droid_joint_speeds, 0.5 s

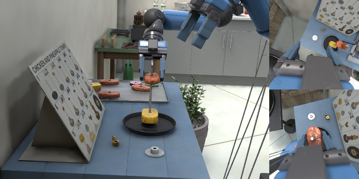R joints -23 23 72 34 -73 -60, 558 120 183, 11 63 -77, 98 -18 0, 55. L joints 17 8 128 6 -109 -8, 503 325 339, 46 5 -88, 10 -100 0, 94. Torso joints 820. Base. Camera 778 1197 474, -14 -94 -30, -99 14 3

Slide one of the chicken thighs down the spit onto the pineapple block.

[0.00, 0.14, -0.81, 0.19, 0.54, -0.44, 0.44, 0.00, 0.00, 0.00, 0.00, 0.00, 0.00, 0.00, 0.000, 0.000, 0.000, 0.000]
